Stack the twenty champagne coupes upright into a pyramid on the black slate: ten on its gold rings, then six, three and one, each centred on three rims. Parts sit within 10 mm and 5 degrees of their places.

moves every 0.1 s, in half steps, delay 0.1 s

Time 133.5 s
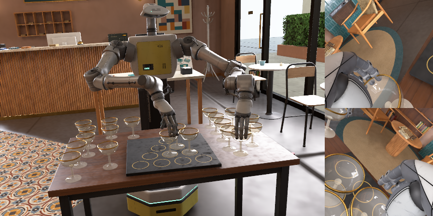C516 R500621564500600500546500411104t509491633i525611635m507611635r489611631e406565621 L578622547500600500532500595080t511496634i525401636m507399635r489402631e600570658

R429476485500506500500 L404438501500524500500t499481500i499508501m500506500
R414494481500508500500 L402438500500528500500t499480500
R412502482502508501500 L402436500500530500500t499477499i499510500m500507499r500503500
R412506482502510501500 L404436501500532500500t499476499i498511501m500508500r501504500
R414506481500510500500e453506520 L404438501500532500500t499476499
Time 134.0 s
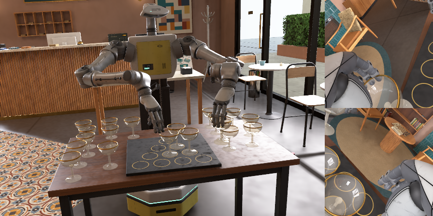C516 R482615560500600500541500409104t509491633i525611635m507611635r489611631e394562623 L555606546501600500552500585079t511496634i526402636m507399635r488402631e594564651

R414506481500512500500 L405440499500532500500t499479499i499510501
R414506481500512500500 L402444500499534502500t499478499i499510500
R412506480500512500500 L400456502499532502500t499476499i499511500e435466456
R412504480500512500500 L398474501500530500500t499477499
R414506483500512500500 L409512500500528500500t499478499i498510500
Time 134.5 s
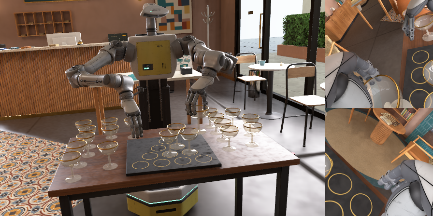C516 R460617554500600500532500405104t509491633i525611635m507611635r489611631e380561629 L529593546500600500575500566079t511496634i526402636m507399636r489402631e582556641

R416506481498510499500 L429556501500526500500t498479499i498509500
R422506483500508500500 L458586503499522502500t498480499
R429504485500508500500 L482596504499520502500t498482500i499508501m500507500
R441502488499506502500 L499588504500512500500t498483500i499507501m500506500
R455500492499504502500 L503572505t498484500
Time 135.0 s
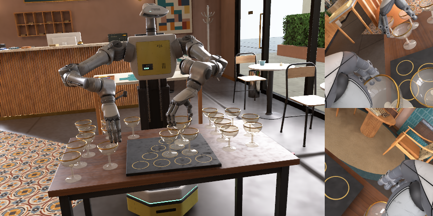C516 R438619548501600500523500403104t509491633i525611635m507611635r489611631e370560634 L513607545500600500588500548079t511496634i525402636m507399636r489402631e568561637

R466500495 L503550505t498481499i498508500m500507499
R480500499500502500500 L501530504t498476498i498511500m500508499
R492498500 L501514502t498476498
Lt498479499i499509501
Lt497483500i499507501m500505500r501503500
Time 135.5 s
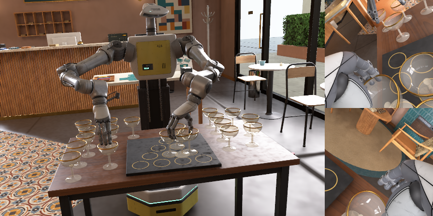C516 R430620546500600500521500402104t509491633i525611635m507611635r489611631e367559636 L513620545501600500589499546079t511496634i525402636m507399635r489402631e564566637

Lt497488500i499504500m500504500
Lt497490500i499504500
Lt497488500m500505500
L503496505t497488500
R503496503 L505496505t497488500
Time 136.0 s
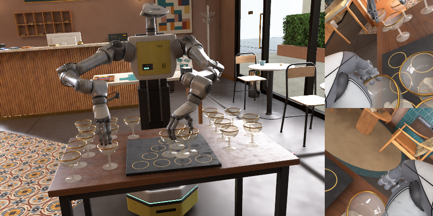C516 R430620546500600500521500402104t509491633i525611635m507611635r489611631e367559636 L513620545501600500589499546080t511496634i525401636m507399635r489402631e564566637

Re507510498 Lt497489500m500504500
Lt497489500
Lt497489500
Lt497489500
R501502502 L503498505499502502500t496489500
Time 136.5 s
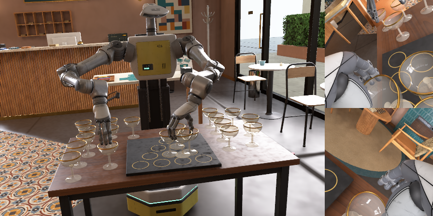C516 R430620546500600500521500402104t509491633i525611635m507611635r489611631e367560637 L514620545501600500589499546080t511497634i525401636m507399635r489402631e565567638

R502512501 L503506505498502501500t496489500
R502524501 L505516505498500501500t496489500
R503536503 L503524505t496488500
R501540502 L501526504t496488500
R499534502 L501522504498500499500t496488500m500505500
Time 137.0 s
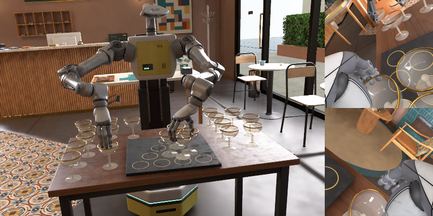C516 R431625546500600500521500402104t509491633i525611635m507611635r489611631e368562636 L514623545500600499589501546080t511497634i525401636m507399635r489402631e565569638

R501520502 L501514504t496488500
R503508505 Lt496488500
L501498504t496488500
Lt496488500
Lt496488500
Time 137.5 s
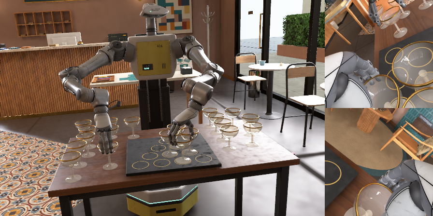C516 R430630546500600500521500402104t509491633i525611635m507611635r489611631e369565637 L514627545500600498589501546080t511497634i525401636m507399635r489402631e564570639

Rt500503500i500499500m500497500r500498500 L501498502t497492500i499503500m500503500r501502500
Rt501506500i500495500m500494500r500494500 Lt499498500i500501500m500501500r500501500
Rt501509500i500492500m500491500r500491500 Lt500501500i500499500m500499500r500499500
Ri500491500m500495500r500490500
Rt501505500i500496500m500495500r500495500 Li500498500m500499500r500498500
Rt501504500i500496500m500495500r500497500 Lt500501500m500498500
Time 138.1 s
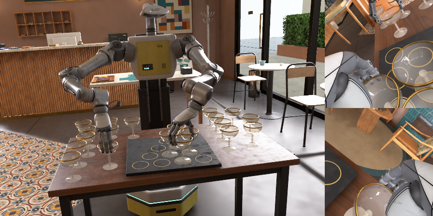C516 R430630546500600500521500402086t510500634i525602636m507603635r489601631e369565637 L514627545500600498589501545083t511499634i526400636m507398635r489401631e564570639

Rt500511501i500495501m500497500r500497500 Lt499503500i500496500m500496500r500496500
Rt501527500i499487501m500493500 Lt499509500i500493500m500493500r500491500
Rt502538497i499481501m500490500 Lt499509500i499491500m500492500r500490500
Rt502535497 Lm500495500r500492500
Rt501533496i499479500m499488499r500498500
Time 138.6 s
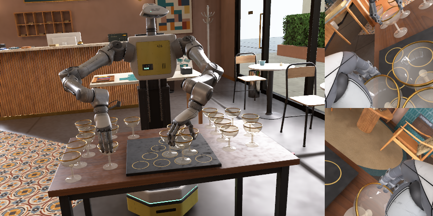C516 R430630546500600500521500402081t511505634i525601636m507602635r489598631e369565637 L514627545500600498589501546102t509508634i525390636m507390635r489391631e564570639

Rt501532497r500495500
Rt501530497i499480500 L501494504
R501492502t501528498i499484501m500490500 L501486504
R501486502t500525499i499486501m500491500 L503474505e502482494
R501476502t500522499i499488501m500492500r500497500 L504454507
R508468502t500521500 L512440516
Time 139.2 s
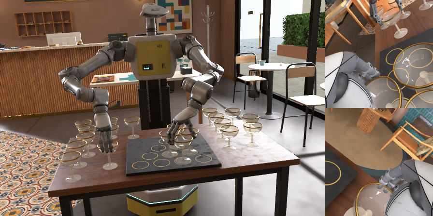C516 R430630546500600500521500402081t511504634i525600636m507602635r489596631e369564637 L514625545500600498589501545103t509509633i525390636m507389635r488389631e565569639

R518464503t500521500 L531444539
R531464500t500522500i499487501 L553460566502502501500
R548472499t500527498i499485500r500498500 L568482585501504502500
R565480497t501532497i499482500m500490499r500497500 L573496590501506502500
R573484497t501532497 L572504592502506501500
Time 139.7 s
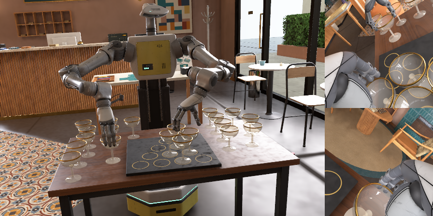C516 R436622546500600500521500402081t511504634i525600636m507601635r489596631e371561634 L523614557500600498590501544103t509509633i525390636m507389635r489389631e584569646

R573486497t500530498i499483501 L570506592502506501500
R573486497t500526499i499486501m499491500e555508472 L570506592502508501500e579502567
R574484495t499523499i499488501m499492500r500498500e560508471 L572504592504508501500
R573486497t499522499i499487500 L572504592504508499500
R573486497t499522499 L572506592504508499500
